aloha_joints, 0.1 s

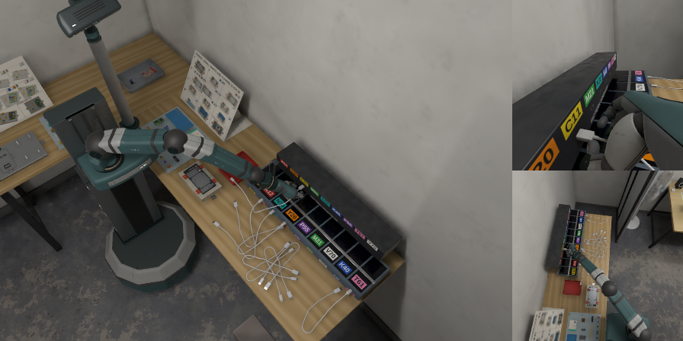R joints -43 72 55 -3 62, 639 598 122, 0 73 -69, 100 -2 -3, 14, tips 17 27 106, 18 67 108, 6 44 74. Torso joints 711. Base. Camera 1323 -137 1703, -46 34 -82, 63 78 -3
[-0.757, 1.262, 0.956, -0.049, 1.076, 0.14, 0.017, 0.027, 0.106, 0.018, 0.067, 0.108, 0.006, 0.044, 0.074, 0.711, 0.000, 0.000, 0.000]

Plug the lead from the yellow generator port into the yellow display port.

[-0.754, 1.185, 1.073, -0.077, 1.019, 0.14, 0.017, 0.027, 0.106, 0.017, 0.067, 0.108, 0.006, 0.044, 0.074, 0.711, 0.000, 0.000, 0.000]
